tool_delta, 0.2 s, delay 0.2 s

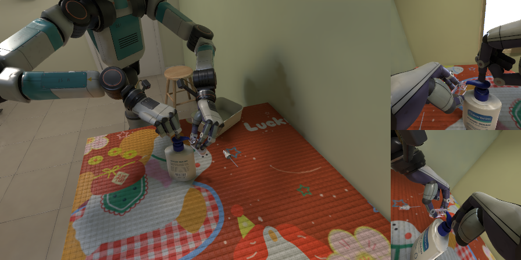R -78 392 445, 33 93 -19, 80 -38 -47, 0, tips 21 45 80, 17 51 120, 6 37 87, -9 31 78, -19 32 71. L -18 430 455, -41 76 -50, -54 24 81, 21, tips 15 -29 121, 23 -65 123, 5 -66 122, -8 -29 64, -17 -31 56. Camera 1319, -4 64 77, 100 6 0

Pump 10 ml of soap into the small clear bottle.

R499504488502500500500t500500500i500496499m500500500r500500500l500500500 L499499501500500500485t503474489i498515496m500515494r500500499l501500501
